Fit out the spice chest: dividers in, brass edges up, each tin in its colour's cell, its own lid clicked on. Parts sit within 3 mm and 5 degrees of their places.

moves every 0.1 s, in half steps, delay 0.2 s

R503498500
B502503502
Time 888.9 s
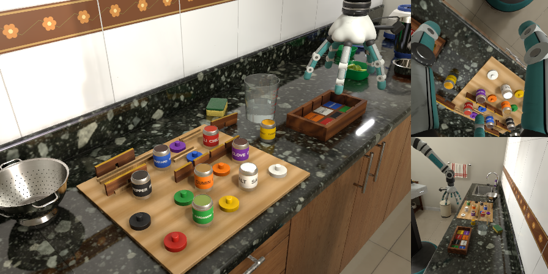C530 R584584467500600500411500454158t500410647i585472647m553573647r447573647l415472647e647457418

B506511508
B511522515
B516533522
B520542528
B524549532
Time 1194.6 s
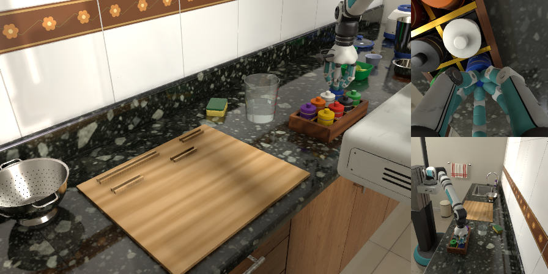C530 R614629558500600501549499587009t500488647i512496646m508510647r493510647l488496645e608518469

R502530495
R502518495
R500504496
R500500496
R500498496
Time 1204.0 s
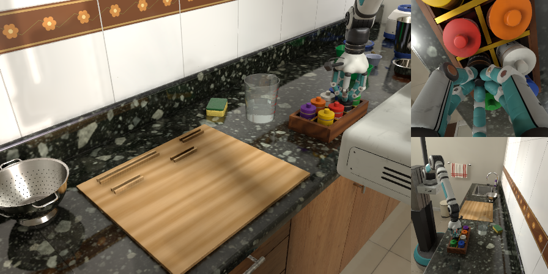C530 R615629536500600501549500587015t500484647i514495647m509512647r492512647l486495647e609496461

R500494496t500503498i493502497m497495497r504495497l506502497
R497496495t500506496i488504495m494491494r507491494l511504494
Rt500508494i485505492m491487491r509487491l515505492
Rm492488492l513505493
R501496497m492489492
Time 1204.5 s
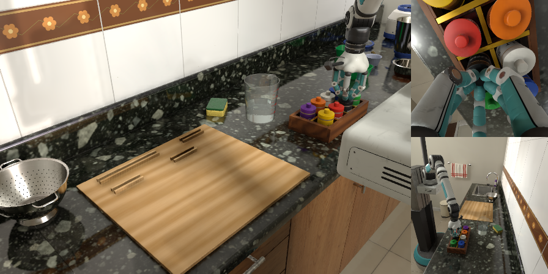C530 R615628535500600500549500587011t500486647i513496647m508511647r492511647l487496647e609496461

Rr508489492
hold
Rr508489493
R499498498t500506497i489504494m494491494r507491494l510504494
R499502498t500505497i491504495m495493495r506493495l509504495
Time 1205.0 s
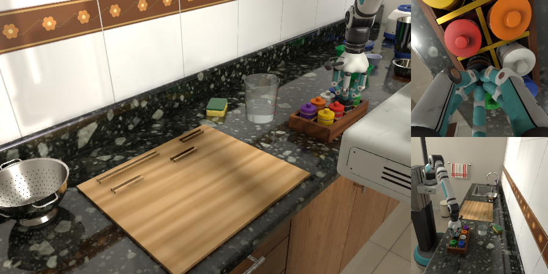C530 R615628535500600501549500587010t500487646i512496647m508511647r492510647l488496647e609496460

R501504497t500504498i492504496m495494496r505493496l507504496
Rt500503498i493503496m496494496r505494496l506503496
R500502496i494503497m496495497r504494497l506503497
Rt500502499m497495497r504495497
Rl505502497
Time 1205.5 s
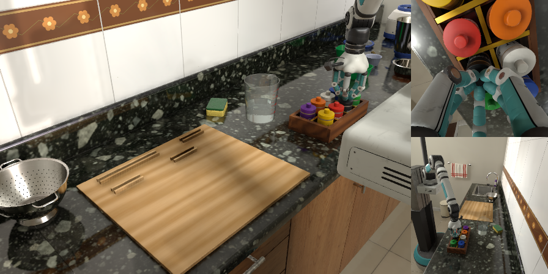C530 R615628536500600501549499587011t500486646i513496647m508512647r492511647l487496647e609496461

Ri495502497
hold
Rt500501500i497501499m498498499r502497499l503501499
R500504496t500500499i500500501m500500501r500500501l500500501
Rt500499500i501500500m500501500r500501500
Rm501501500l499500500
R500496496t500498500i501500499r499501499l499500499
R500482496m501501499
R498462497t500495500i505498500m503504499r497504499l495498499
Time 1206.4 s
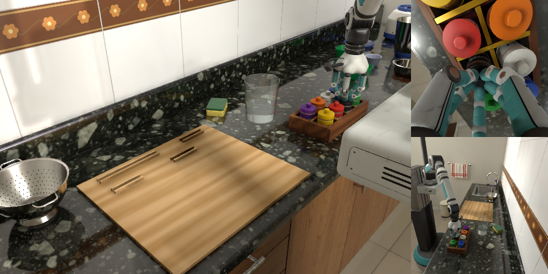C530 R615629536500600501549500587014t500485646i514496647m509513647r491513648l486495648e609496461

R500444496t500495501i506498500r496505500l494498500
R500452496r497504500
R501476497t500498500
hold
hold
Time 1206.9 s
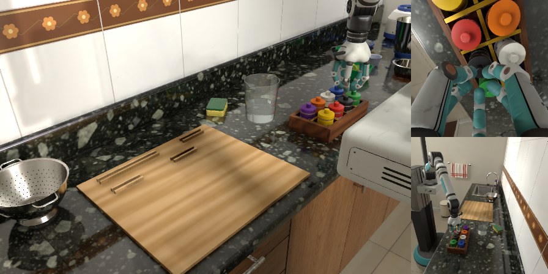C530 R615619535500600501549499587025t500480647i520494647m512517646r488517647l480494647e609490457

Rr500500499
R501492497t500497500i503499499m502502500r498502499l497499499
R501484497t500493500i506498499m504505500r496505499l494498499
R498472497t500490500i509497500m506508500r494508500l491497500
R494456497t500489500i511496500m507509500r494509500l489497500
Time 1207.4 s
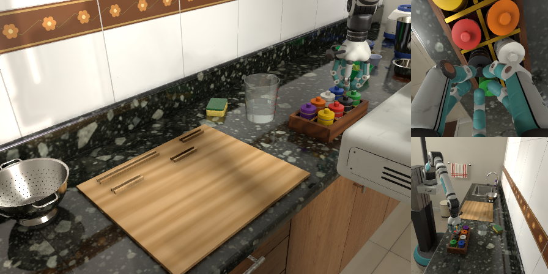C530 R615618535500600501549500587028t500478646i521493646m513518646r487518646l479493646e609490457

R483436494t500489500i511496500m507510500r493510500l489496500
R468424488t500489500i511496500m507510500r493510500l489496500
R449420482t500489500i511496500m507510500r493510500l488496500
R428428478t500489500i512496500m507510500r493510500l488496500
R421442477t500489500i512496500m507510500r493510500l488496500
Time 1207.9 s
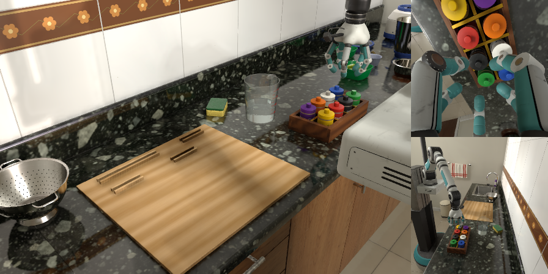C530 R608601533500600501549499587065t500459647i538488646m523532646r476533646l462488646e605479449

R429460480t500489500i512496500m507510500r493510500l489496500
R447474483t500489500i511497500m507510500r493510500l489497500
R468484488t500489500i511497500m507510500r493509500l489497500
R483490494t500489500i511497500m507510500r493509500l488497500
Rt500489500i511496500m507509500r493509500l488496500
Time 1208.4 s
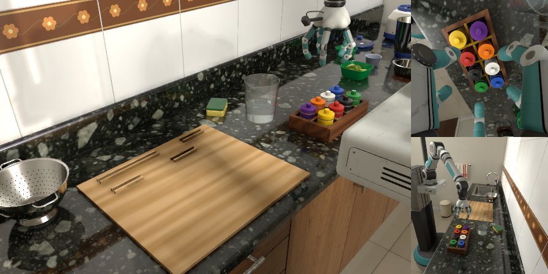C530 R591591529500600501549499587096t500444647i553483646m532545647r467545646l447483646e598473444

Rt500488500i512496500m507509500r493510500l488496500
Rt500488500i512496500m507509500r493510500l489496500
Rt500488500i511496500m507510500r493510500l489496500
Rt500489500i511496500m507510500r493509500l489496500
Rt500491500i511496500m507510500r493509500l489496500
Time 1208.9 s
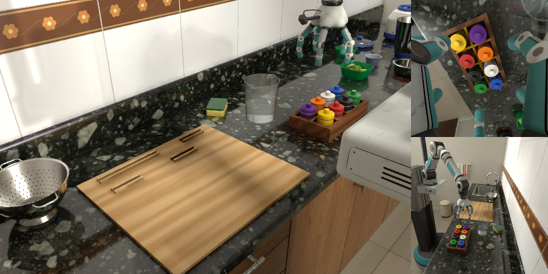C530 R590591529500600501549500587135t500423647i572477647m544561647r456561647l428477647e598473443

Rt500492501i510497500m507509500r494509500l490497500
Rt500495500
Rt500497500i501500500m501501500r499501500l499500500
R503502498t500511499i495502500m496495500r504495500l506502500
R509506500t500513500i491503500m494492500r506492500l509503500
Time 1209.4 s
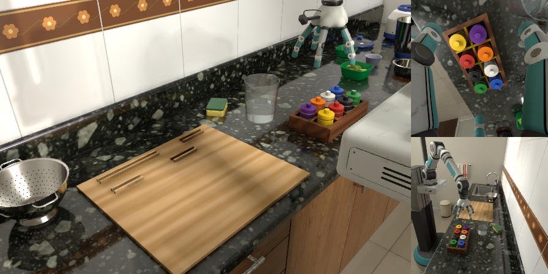C530 R590591529500600501549500587158t500412647i585472647m553573647r447573647l415472647e598473443

R520514503i490503500m494491500r507491500l510503500
R531524506t500506500i490503500m494492500r506491500l510503500
R544536510t500504500i490503500m494492500r506491500l510503500
R558548514t500504500i490503500m494492500r506491500l510503500
R566558516t500504500i490503500m494492500r507491500l510503500
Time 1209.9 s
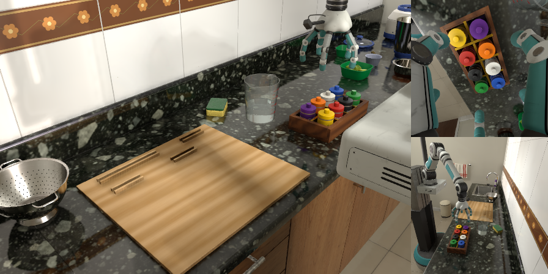C530 R597597531500600500549500587131t500427647i571477647m544560647r457559647l430477647e600476446

R569564517500500500500t500506500i490503500m494491500r507491500l510503500
R560562513t500507500i490503500m494491500r507491500l510504500
R547554511t500508500i490504500m494491500r507491500l511504500
R531540506t500508500i489504500m494491500r507491500l511504500
R514526501t500508500i489504500m493491500r507490500l511503500
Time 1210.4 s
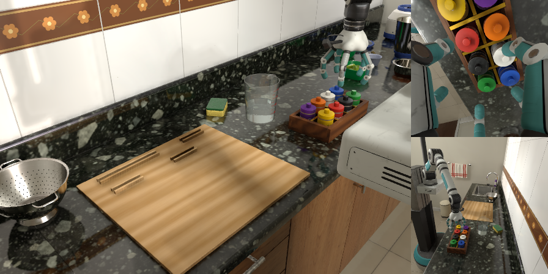C530 R612612535499600500549501587107t500435647i557481647m536549647r466547647l443482647e607485454

R503512498t500508500i489503500m493491500r507490500l511503500
Rt500508500i489503500m493491500r507490500l511504500
Rt500509499i489504499m493490499r507490499l511504499
Rt500510499i488504499m493490499r507490499l512504499
Rt500511500i488504500m493490500r507490500l512504500
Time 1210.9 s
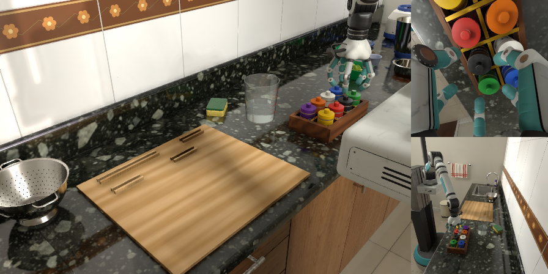C530 R615618536500600500549500587076t500447647i542486647m526536647r476533647l459487647e609490457

Rt500511500i489504500m493490500r507491500l511503500
Rt500511500i489504500m493490500r507491500l511503500
Rt500511500i495502500m493491500r503496500l505502500
Rt500511500i495501500m496495500r503496500l505502500
Rt500512500i495501500m497497500l504501500
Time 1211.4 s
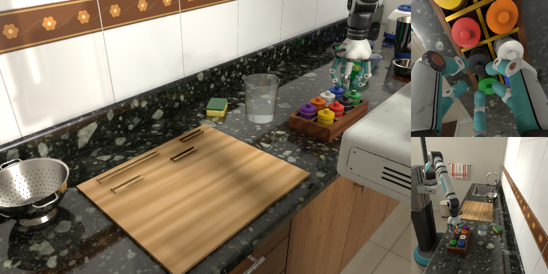C530 R615618536500600500549500587042t500464647i525492647m516522647r486520647l475492647e609490457

Rt500504500i498501499m498498499r501498499l502501499
Rt500502499i494502498m497495498r503495498l506502498
R501500497t500502500i499500500m500499500r500499500l501500500
R501514497t500501500m500499500
R499528498t500503499i498500499m499498499r501499499l501500499
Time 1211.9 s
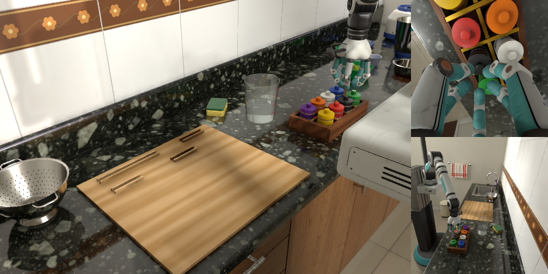C530 R615618536500600500549500587026t500475646i519494646m511515646r489515646l481494646e609490457

R498538497t500501500i500500501m501501500r499501500l499500500
R500540496t500501500i499501500m500500499r500499500l501500500
R500530496t500502499i497501499m499499499r501498499l503501499
R501516497t500502499r502498499
hold
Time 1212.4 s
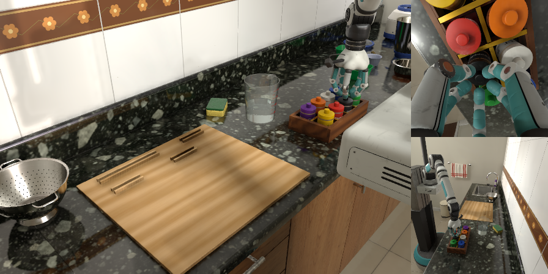C530 R615627536500600500549500587025t500477646i519494646m511515645r488515646l481494646e609496461

hold
R499498498499500498500m499498500r501499500
Rt500501502i500500502m500500502r500500502l499500502
R499500498t500502502i498501502m499499502r501499502l501500502
Rt500503501m498498501r501498501l502501502
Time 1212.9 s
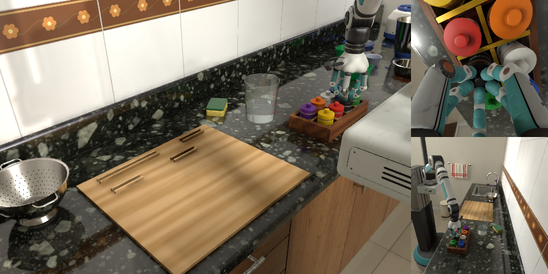C530 R615628536500600499549500587021t500479646i516495646m510513645r490514645l483495645e609497461

Rt500506500i495502500m497496500r503496500l504501500
Rt500506500i494502500m497496500r503495500l505502500
Rt500506500m497496500r503496500l505502500
R500496496t500506500i499500499m500500499r500500499l501500500
R500494496t500504497i493502495m496495496r504495496l505502496
